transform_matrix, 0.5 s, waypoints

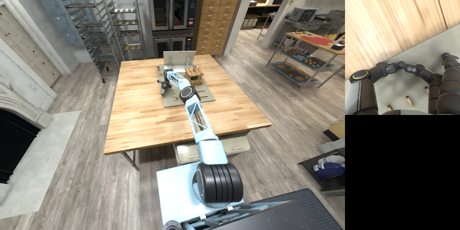R 1060 51 921, 18 19 -96, 85 -52 6, 13, tips 0 -22 157, 30 105 171, 0 14 159, -30 118 163. Base. Camera 15 186 1790, 62 -14 -77, -22 -98 0
matrix: 0.488 0.854 0.181 1.060 0.834 -0.517 0.190 0.051 0.256 0.058 -0.965 0.921; gripper: 0.013; thumb: 0.000 -0.022 0.157; index: 0.030 0.105 0.171; middle: 0.000 0.014 0.159; ring: -0.030 0.118 0.163
base: 0.000 0.000 0.000

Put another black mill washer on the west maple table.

matrix: 0.491 0.854 0.171 1.056 0.830 -0.519 0.204 0.049 0.262 0.042 -0.964 0.964; gripper: 0.000; thumb: 0.000 -0.019 0.156; index: 0.030 0.104 0.172; middle: 0.000 0.011 0.159; ring: -0.030 0.113 0.167
